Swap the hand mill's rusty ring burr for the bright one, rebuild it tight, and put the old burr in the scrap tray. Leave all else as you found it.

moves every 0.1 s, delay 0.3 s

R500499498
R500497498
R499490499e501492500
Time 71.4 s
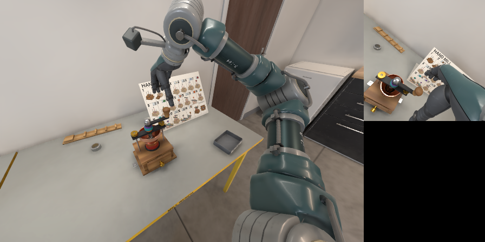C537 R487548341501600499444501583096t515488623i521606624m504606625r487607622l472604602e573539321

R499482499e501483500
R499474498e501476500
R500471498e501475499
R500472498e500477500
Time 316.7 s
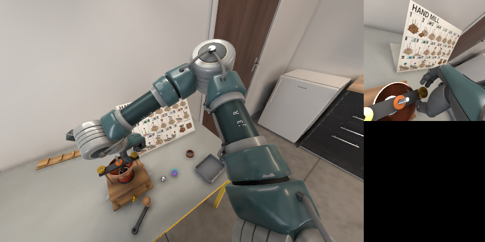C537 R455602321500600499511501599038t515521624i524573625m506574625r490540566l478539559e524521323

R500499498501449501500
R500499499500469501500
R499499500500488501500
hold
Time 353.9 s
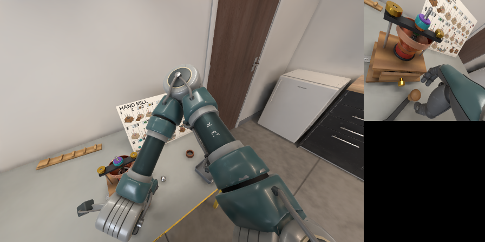C537 R469627292500600500501500600048t516516624i524579625m506578625r490541566l479539559e506534323

R500514499
R500512499
R499507499
hold
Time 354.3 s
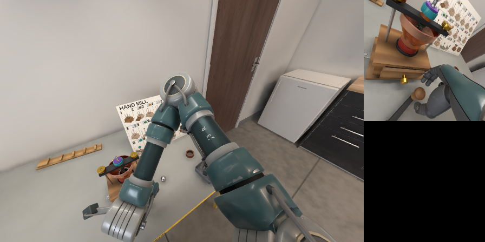C537 R469634292500600499501501600048t516516624i524579625m506578625r490541566l479539559e504539324

R500500498
hold
hold
hold
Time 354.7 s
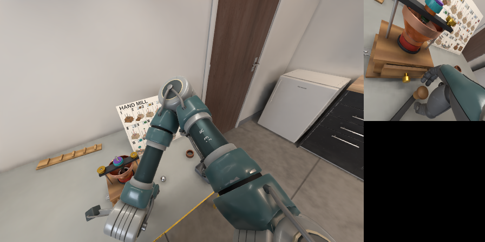C537 R469637292500600500501500600048t516516624i524579625m506578625r490541566l479539559e502542324

Rt499503500i500498500m500497500
Rt499508500i500492500m500492500
Rt500512500i500488500m500488500
Rt500511500i500489500m500488500
Rt500501500i499500500m500499500
Rt500504499i499500500m500498499r500500499l500500499
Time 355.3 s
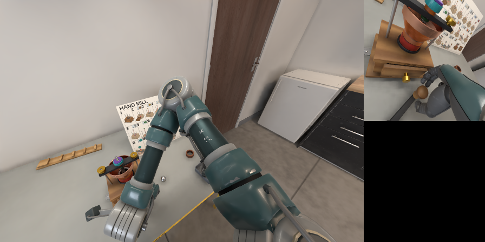C537 R469637292500600500501500600038t515520624i524574625m506573625r490541566l479539559e502542324

Rt501509498i499498499m500497498r500500497l500500497
Ri500496499
R500498499t500509498i500495499m500494498r500500497
R500488500r500500497l501501498
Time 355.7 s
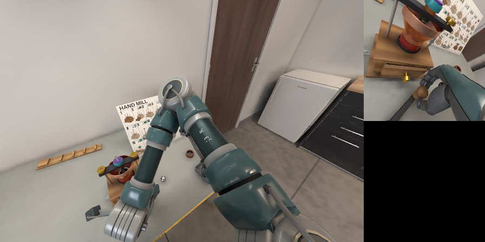C537 R469636292500600500501500600027t515526624i523569625m506568625r490541565l479539559e502542324

R499475501500501500500l501501498
R498463507500505500500t501509498r500500497l501501498
R496457514500509500500i500495499l500500498
R495453521500512500500t501510497m500494498r500501497l500500498
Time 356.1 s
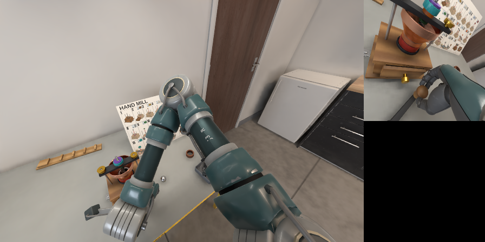C537 R469634292500600499501501600025t515527624i523568625m506567625r490540561l479540556e503540324

R494451524500513500500l500500498
R494450525500514500500t500511497r500501498l500501498e529472495
R494451525500515500500e525475493
R493451525500515500500e521478492
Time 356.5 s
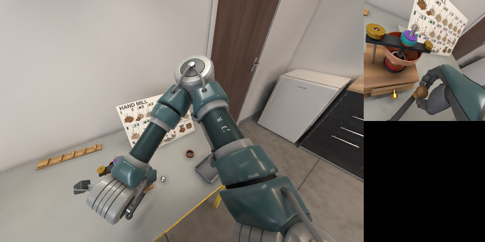C537 R467616299500600499514501599025t515527624i524567625m506567625r490541558l479540553e513529324

R493451525500515500500i499495499m500494499r500501499l500501499
R494451525500514500500e513476487
R494453525500514500500e509473484
R494462526501515500500e502481487
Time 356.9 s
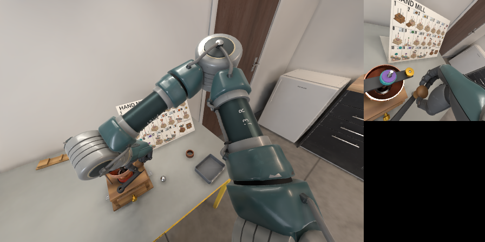C537 R465596309500600499533501594025t515527624i524567625m506567625r490541557l478541551e523518321

R494476526501515500500e497494495
R495493520500512500500e494502500
R497504512500507500500
R499507503
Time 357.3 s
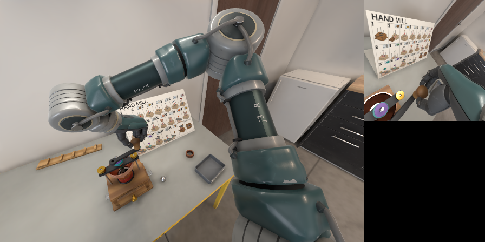C537 R462580320500600499552501585025t515527624i524567625m506566626r490542556l478542551e527509316

R499503499501501500500
hold
Rt502511498r499501500
R500499499
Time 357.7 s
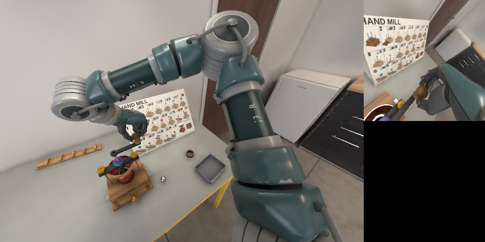C537 R462580325500600499560501580025t515527624i524567625m506566626r490542556l478542551e525510316

R500501499
R501505498501501500500
R501508498
R500508498
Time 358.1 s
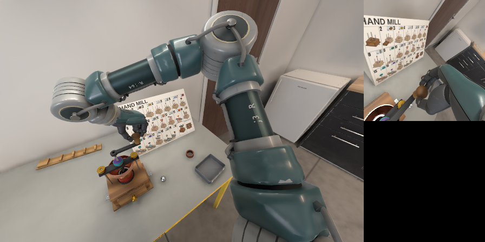C537 R461580325500600500560500580025t516527624i524567625m506566625r490543556l478542551e525510316

R499508498
R500509498
R500510498
R500511499t500510497m500494497
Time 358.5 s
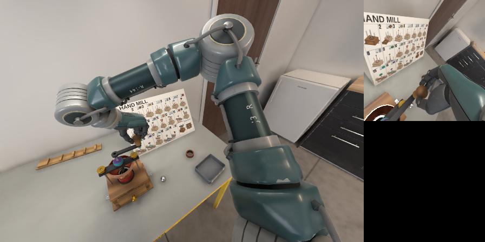C537 R462583325500600500561500579025t516527624i524567625m506566626r489543556l478542551e524511317

R499510499
hold
R499501498
hold
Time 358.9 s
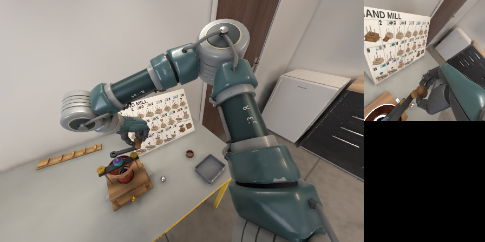C537 R462587325500600500561500579024t516528624i524568625m507567626r489543556l478542551e523513318

hold
R500494499
R500489499
R500485499
R500486498
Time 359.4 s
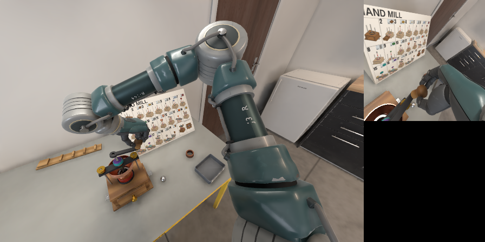C537 R462588325499600500561500580025t515528624i524568625m507568626r489543556l478542551e523513318

R500486498
R500488498
R500491499
hold
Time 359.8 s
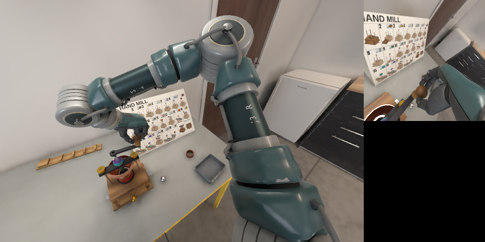C537 R462583325500600500561500579024t516527624i524568625m507566625r489543556l478542551e524512317

hold
hold
hold
R499500498
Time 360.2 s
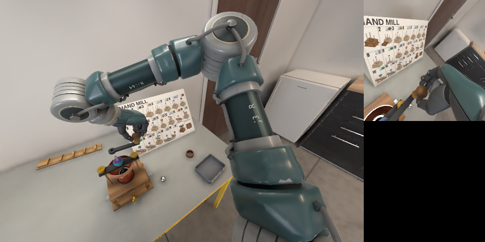C537 R462580325500600500561500580024t516527624i524568625m507566625r489543556l478542551e525510316

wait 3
R499502497500499494500e488493492
R498505497501498489500e478489487
R497507497501498490500e480492490
R499508498e491500498
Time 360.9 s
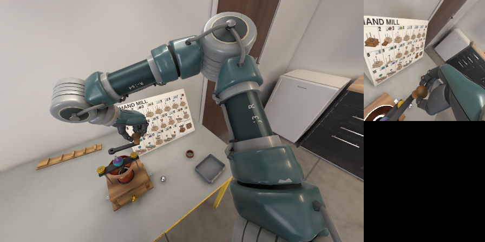C537 R462580325500600500561500580024t516527624i524568625m507566625r489543556l478542551e525510316

R501509499e497504502
R501510499e498505503
R500511498i498493498
R499512498
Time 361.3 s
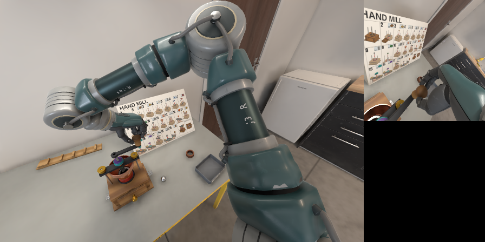C537 R462583325511599501558493581024t516527624i524567625m507566625r489543556l478542551e518508313

R498508498t502508499
hold
hold
R499500497
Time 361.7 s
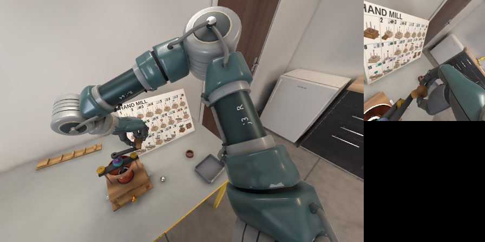C537 R462587325511599501559493581025t515529623i524569625m507568626r489543556l478542551e517509314

hold
Rt501511497i499495499m500496499
R500499499
Rt500505499i500498500m500498500
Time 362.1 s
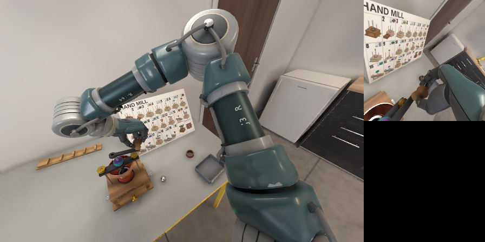C537 R462588324511599501559493581024t516527624i523567625m506565625r489543556l478542551e517510314

Rt500499500i500499500m500499500
R500498499t500498500i500500499m500501499
Rt500498500i500501499m500501499
R500493499t500498500i500503500m500503500
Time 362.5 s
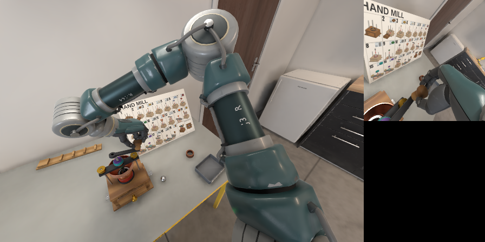C537 R462588324511599501558493581024t516527624i523567625m506566625r489543556l478542551e517510314

R500486498t500498500i500503500m500503500
R500481498t499495500i500505501m500505501r500498503l500498503
R500482498t499497500r501497504l500499503
R500487499i500502501m500503501r500498506l501498506
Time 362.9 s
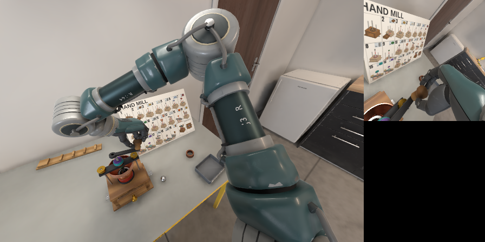C537 R462587324511599501558493581029t516524624i523569624m506567624r489543556l478542551e517510314

Rm500502500r500500504l501500504
Rr500500503l500500503
R499500498r500500502l500500502
Rr500500502
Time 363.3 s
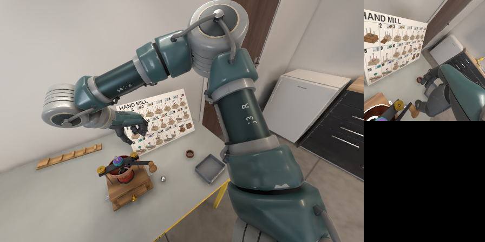C537 R462581324511599501559493581037t516520624i523573625m506572625r490540560l478540554e519507313

Rr500500502
Rr500500502l501500501
hold
hold
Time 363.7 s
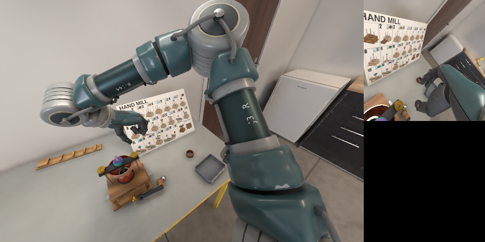C537 R462580324511599501559493581038t515520624i523573626m506573625r490540564l478540558e519507312

Rl500499501
hold
R500499499500499500500t500502500i500497500m500498500
R496497496500489501500t500505500i500494500m500495500
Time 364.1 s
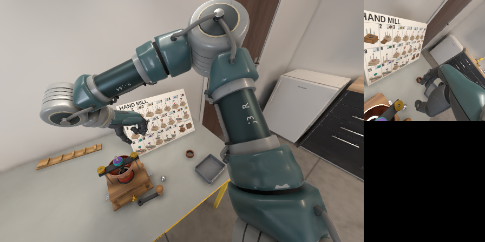C537 R462580324511599501559493581038t515520624i523573626m506573625r490540566l479540559e519507312

R491495493500476502500i500494500
R486494489499464503500t500505500i500494500m500495500e521497502
R484493488498456504500t500504500i500494500m500495500e528500505
R483497488498456503500t499504500i500494500m500495500e530505509
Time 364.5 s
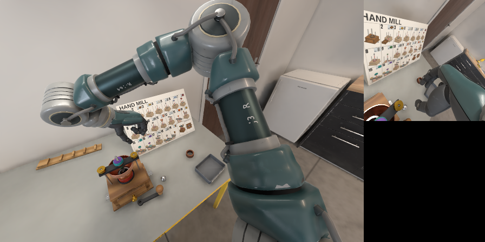C537 R461580324510599501554493584034t515522624i523570626m506571625r490540566l478539560e520507312

R485503490498460503500t499504500i500493500m500495500e527511511
R487511491498467502500t500505500i500493500m500495500
R490513493498474502500t500505500i500493500m500495500
R492515493498480501500t500505500i500493499m500495500
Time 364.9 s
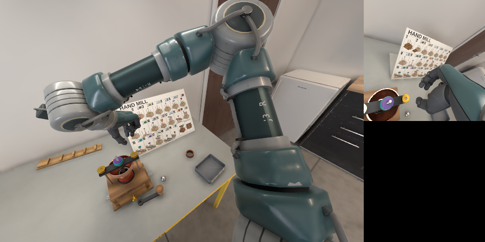C537 R455578320504600503502497600021t515528624i523563626m506565625r490540566l478539560e529507314

R493516494499483501500t500505500i500494499m500495500
R494516495499485501500t500505500m500495500
R495517496499486501500t500505500m500495500
R496516497499490500500t500505500m500495500
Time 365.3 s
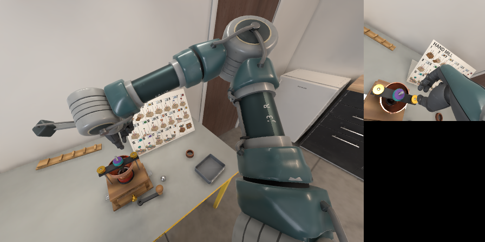C537 R450583318501600501464499593008t515533624i524554626m506559625r490540566l478539560e536512318

R498516497499495500500t500505500m500496500
R499513498t501511496i499495498m499495497l500500499
R500511498t503529486i496486494m498486492r500500497l501501498
R500508499t506540474i494479489m498480487l501500497
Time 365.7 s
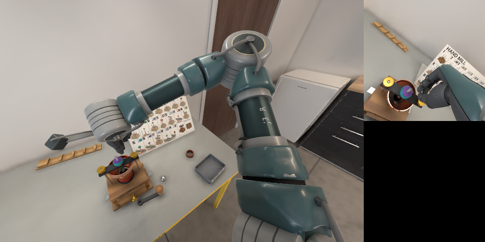C537 R448590316500600500446500584000t515539625i524551625m506553626r490540566l478539560e537517322

R500508499t504531482i495484492m498485491r500500497l501501497
R499508499t503522489i497488495m498491495r500500497
R499507498t502512494i498493497m499495497r500500497l501500498
R499505498t500503498i499497499m500499500r500500497l500500498
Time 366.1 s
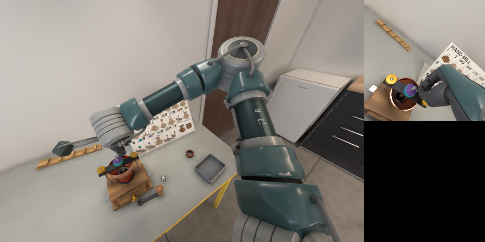C537 R448595316500600499446501584000t515545623i523550625m507549624r490540564l479540558e536520323

R500505498t500497500i501500500m501503502r500500497l500500498e499500500
Rl500500498
R500505498i500501501r500501499l500501499
Rr500502500
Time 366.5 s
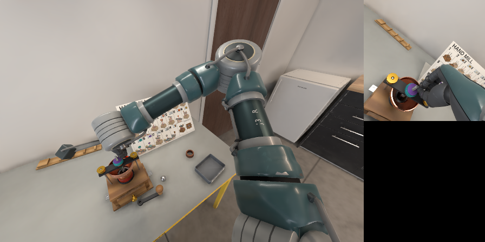C537 R448597316500600499446500584000t515545622i524549625m505548624r490540560l479540555e535521324

Rr500501501l500500501
hold
Rt500501500i501503501m499501500r500500501
Rt500494501i503510502m500508501r500500502l500500502
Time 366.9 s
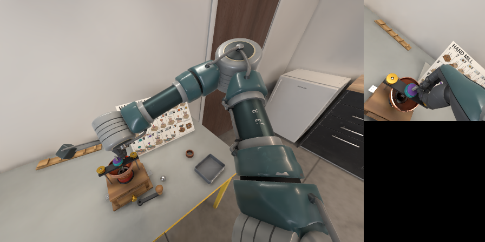C537 R447597317499600499446500584000t515542623i524548625m505550625r490541559l479540553e535521324

Rt500485501i503518502m500516501r500498503l501498503
Rt500482500i502518501m501518500r500498504l501498503
Rt500487500i502522502l501499503
Ri502522501r500500502l500500502
Rt501499500i501521501r500500502
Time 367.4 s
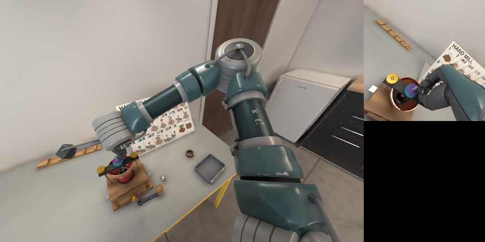C537 R447597316499600499446500584003t514536624i524550624m505558626r490541561l478540556e535521324

Ri499506500l500500501
Ri498497500r500501501
Ri499494501m501499500
Rt500501501i499495500
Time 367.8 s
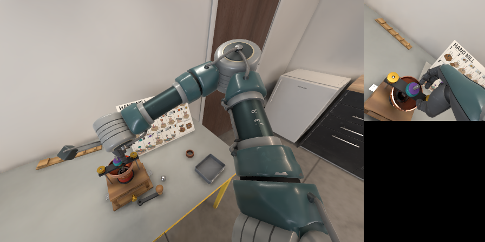C537 R448598316500600499446501584034t514523624i526574625m506570625r490540565l479538558e535521324

hold
hold
R500487498
R500475498
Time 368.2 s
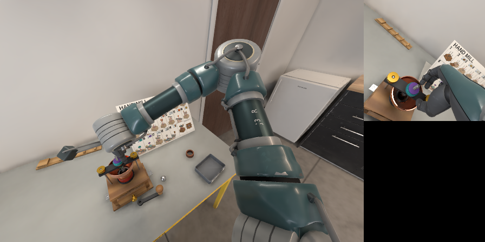C537 R448598316500600499446501584032t515524624i524571626m506569625r490540566l479538559e535521324

R500471498
R500477499
R499487499
R499495499
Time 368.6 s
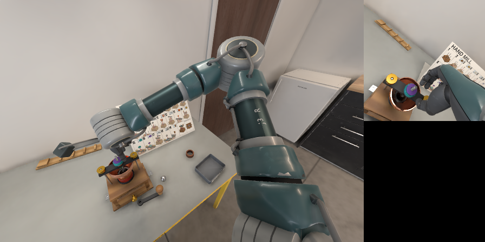C537 R448594316500600499446501584030t515524625i524569625m507569625r490540566l479538559e537519322

hold
hold
hold
R500503499t500505500i500495500m500495500
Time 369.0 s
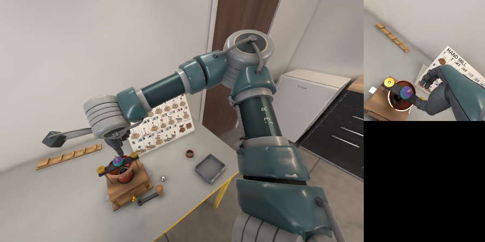C537 R448587316500600499446501584030t515524625i524569625m507569625r490540566l479538559e538517321

R500506499
R500508499t500505500i500495500m500495500
R500508498t500505500i500495500m500495500
R500509498t500505500i500495500m500495500
R500509498t500505500i500495500m500494500
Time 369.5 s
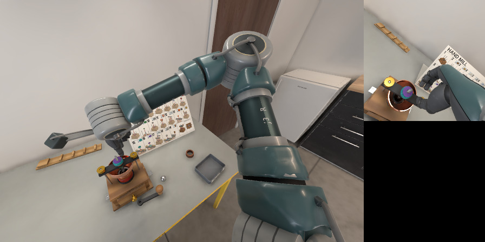C537 R448589316500600499446501584022t515528625i524565625m506565625r490540566l479538559e538517322

R500508499t500505500i500495500m500494500
R500508499t500505500i500495500m500494500
R499508499t500505500i500494500m500494500e498501501
R499508498t500505500i500494500m500495500
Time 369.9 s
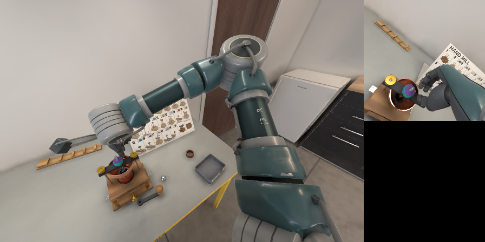C537 R448593316500600499446501584010t515534625i524559626m507559626r490540566l479538559e537519322

R499507498t500505500i500495500
R500507498t501515495i498492497m499492496r500500499l500501500
R500506499t504533483i495483492m498484490r500500497l500501498
R501505498t505534481i495483492m498483490l501500497
